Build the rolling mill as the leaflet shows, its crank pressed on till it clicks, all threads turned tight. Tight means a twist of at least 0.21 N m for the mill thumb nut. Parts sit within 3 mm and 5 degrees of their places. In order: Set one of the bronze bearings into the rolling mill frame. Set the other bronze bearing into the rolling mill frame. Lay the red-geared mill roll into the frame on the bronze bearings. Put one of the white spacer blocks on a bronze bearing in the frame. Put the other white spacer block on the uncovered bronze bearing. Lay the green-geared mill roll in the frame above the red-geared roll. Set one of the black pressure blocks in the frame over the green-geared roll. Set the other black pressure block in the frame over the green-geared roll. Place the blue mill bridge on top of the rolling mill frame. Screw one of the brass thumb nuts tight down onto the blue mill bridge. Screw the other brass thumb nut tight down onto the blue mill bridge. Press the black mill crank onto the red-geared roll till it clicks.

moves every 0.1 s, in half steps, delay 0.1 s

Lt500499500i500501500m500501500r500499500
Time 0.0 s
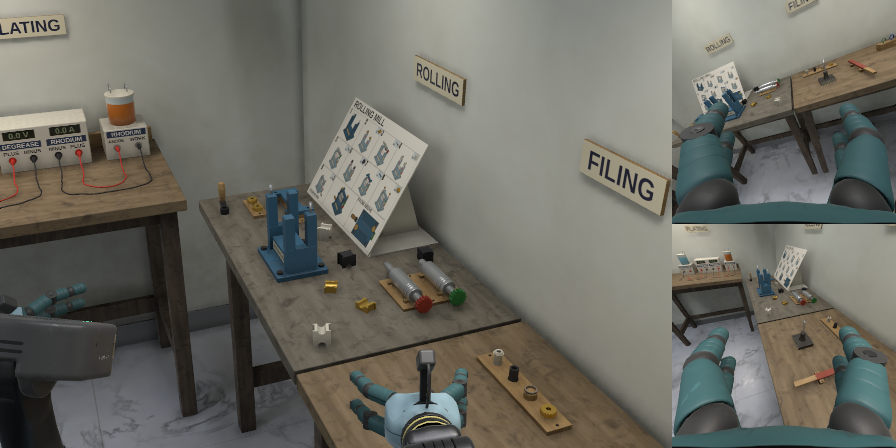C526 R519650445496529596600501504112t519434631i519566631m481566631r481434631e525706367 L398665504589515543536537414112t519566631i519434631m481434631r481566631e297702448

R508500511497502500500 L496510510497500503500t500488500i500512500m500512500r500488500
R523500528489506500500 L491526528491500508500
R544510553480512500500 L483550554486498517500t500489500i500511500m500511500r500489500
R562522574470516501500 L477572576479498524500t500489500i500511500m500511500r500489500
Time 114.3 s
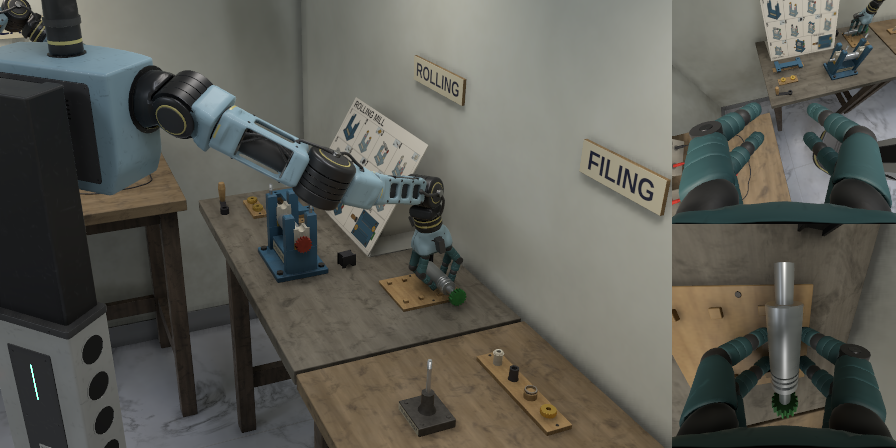C526 R553712623520598507591479535027t519479630i519522631m481522631r481479631e491630569 L348621727576564507509500400047t519532631i519469631m481469631r481531631e262594660

R482426504
R465400510
R438380520
R412378528
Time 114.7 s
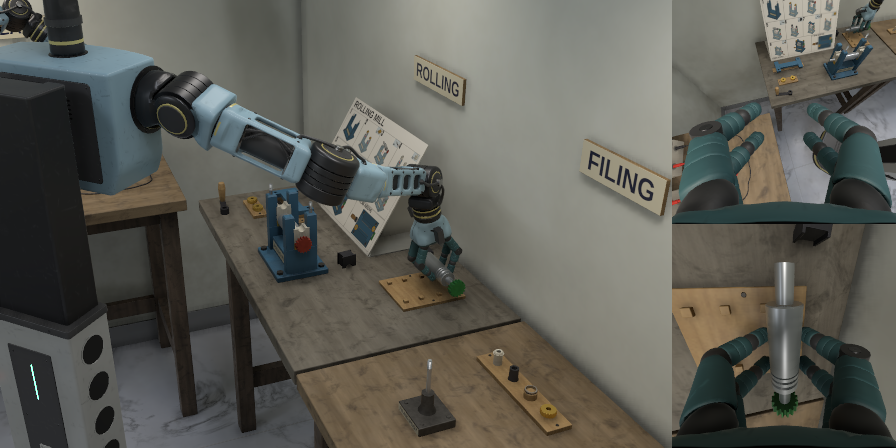C526 R551702624520598508591478534027t519479630i519522631m481522631r481479631e493622563 L349621726576564507509500400047t519532631i519469631m481469631r481531631e262594660

R394386535
R381396539
R375402542
R373408542
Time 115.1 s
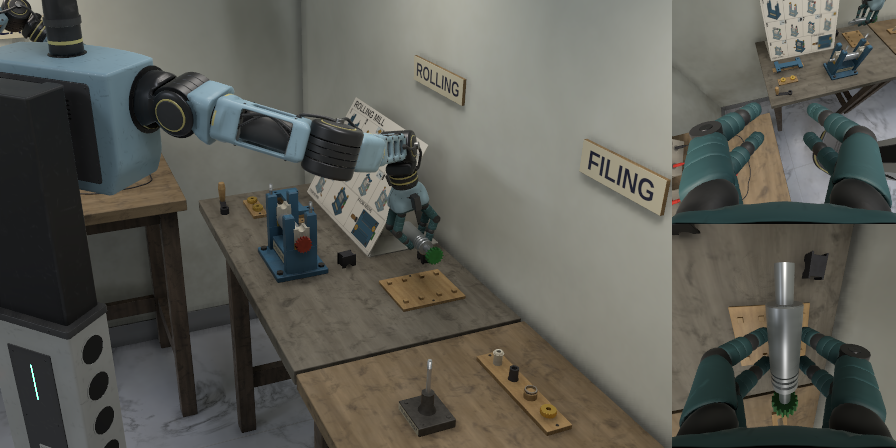C526 R536685630521598508591478534027t519479630i519522631m481522631r481479631e495608558 L348621726576564507509500400047t519532631i519469631m481469631r481531631e262594660

R370412542
R370416542
R365420543
R365424543e500562528
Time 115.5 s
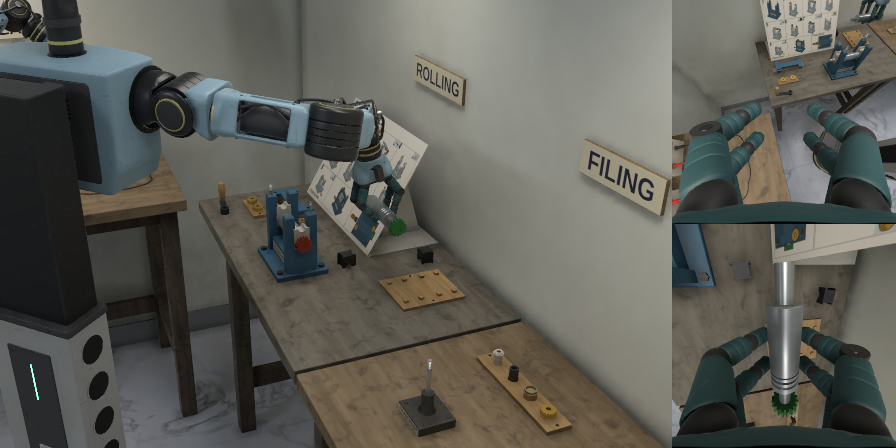C526 R516673637521598507591478535027t519479630i519522631m481522631r481479631e495605558 L348621727576564507509500400047t519532631i519469631m481469631r481531631e262594660

R364430545e498582547
R364434548e497592565
R360442549501498501500e493596586
R357454552e493578600
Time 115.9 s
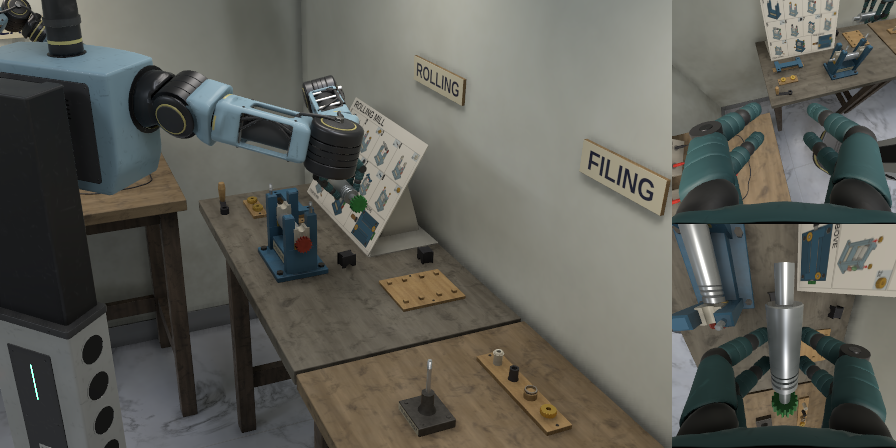C526 R496663644520598507591479534027t519479630i519522631m481522631r481479631e495618566 L348621727576564507509500400047t519532631i519469631m481469631r481531631e262594660

R361480550e494552605
R373506545e494532596
R405532532e494522568
R442546518e493518538
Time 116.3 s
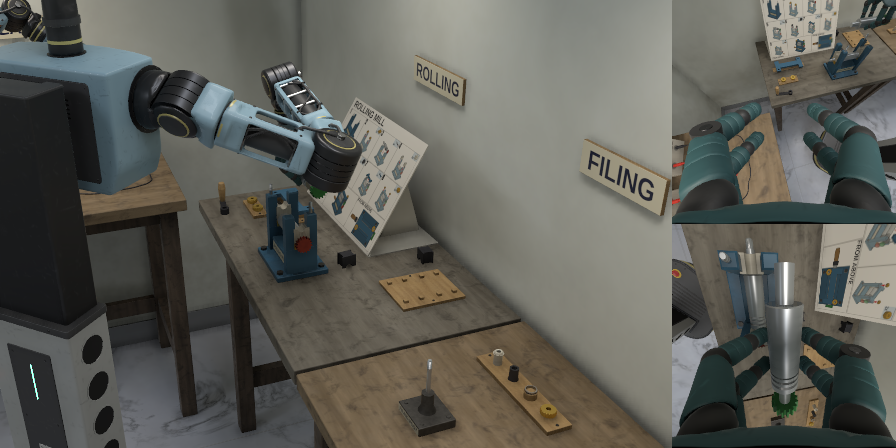C526 R475661652520598508591479535027t519479630i519522631m481522631r481479631e494625580 L348621727576564507509500400047t519532631i519469631m481469631r481531631e262594660

R472538506
R489522500
hold
hold
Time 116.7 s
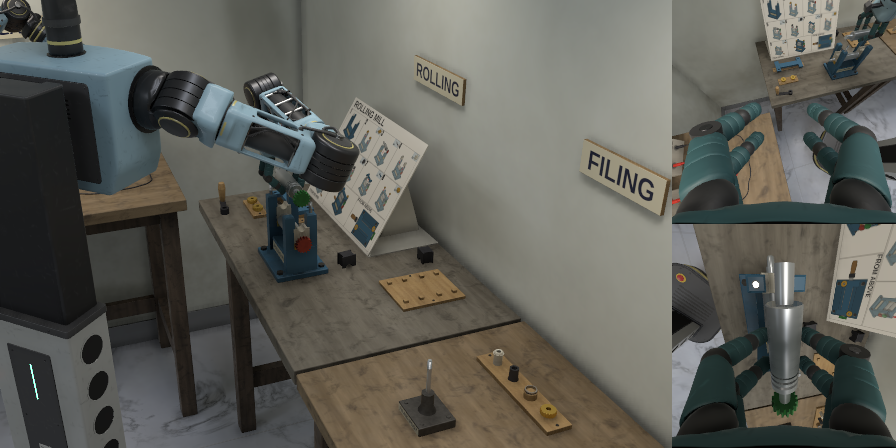C526 R470668654520598508591479535027t519479630i519522631m481522631r481479631e493627582 L348621727576564507509500400047t519532631i519469631m481469631r481531631e262594660

hold
hold
R500510497
R501526499503500500500
